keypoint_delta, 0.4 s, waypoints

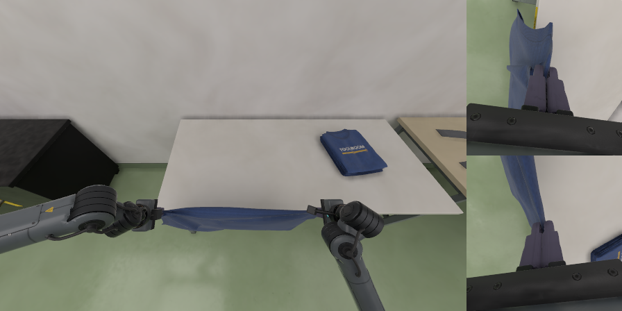R 328 616 173, 0 94 35, 0 -35 94, 4. L -287 616 174, 0 94 35, 0 -35 94, 6. Base. Head 0 54. Camera 1675, 0 81 58, 100 0 0

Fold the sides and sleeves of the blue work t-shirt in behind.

R500538500500498505500501496 L499538500500498504500501496 B500500500
